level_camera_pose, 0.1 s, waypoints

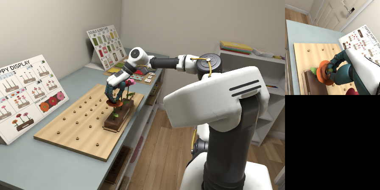R -82 432 713, -4 100 -1, -87 -4 -49, 6, tips 15 36 124, 23 57 125, 6 57 124, -10 43 56, -22 41 51. Base. Camera 618, 6 49 87, 99 -11 0
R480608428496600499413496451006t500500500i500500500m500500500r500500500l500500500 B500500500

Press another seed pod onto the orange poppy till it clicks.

R480608428496600499413497451000t500512496i500495498m499495497r500499500l501499501 B500501500
